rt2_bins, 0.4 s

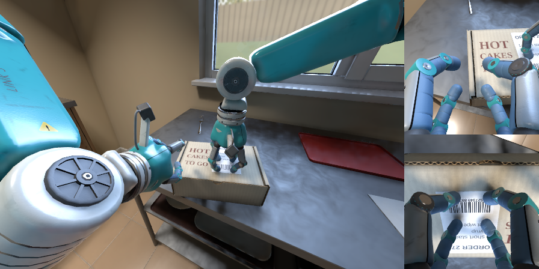R 438 -62 91, 1 0 -100, 80 61 1, 39, tips 0 -27 123, 27 0 123, 0 26 123, -26 0 123. L 408 77 139, 86 -16 -49, 21 -76 61, 39, tips 0 26 123, 26 0 123, 0 -27 123, -26 0 123. Base. Head 0 31. Camera 165 0 343, 86 0 -51, 0 -100 0

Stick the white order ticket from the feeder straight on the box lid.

0 128 126 153 128 128 128 169 128 127 128 128 128 128 128 129 128 127 128 129 128 128 130 128 128 128 160 128 131 128 131 128 128 128 124 128 125 128 128 128 128 128 128 128
